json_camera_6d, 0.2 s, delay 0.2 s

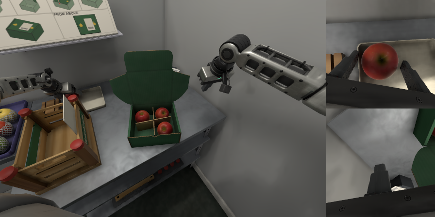R 182 -90 539, -9 37 92, -97 20 -17, 0. L -528 -82 709, -11 15 98, 98 -14 13, 86. Base. Head 13 46. Camera 498, 0 -70 -72
{"right": {"position": [0.182, -0.090, 0.539], "rotation": [0.246, 0.907, -0.341, -0.965, 0.199, -0.168], "gripper": 0.000}, "left": {"position": [-0.528, -0.082, 0.709], "rotation": [-0.154, -0.980, 0.130, 0.982, -0.137, 0.130], "gripper": 0.086}, "base": [0.000, 0.000, 0.000], "head": [0.220, 0.801]}

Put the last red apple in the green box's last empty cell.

{"right": {"position": [0.182, -0.089, 0.539], "rotation": [0.246, 0.907, -0.340, -0.965, 0.199, -0.169], "gripper": 0.004}, "left": {"position": [-0.529, -0.083, 0.708], "rotation": [-0.154, -0.980, 0.127, 0.982, -0.137, 0.132], "gripper": 0.082}, "base": [0.000, 0.000, 0.000], "head": [0.219, 0.801]}
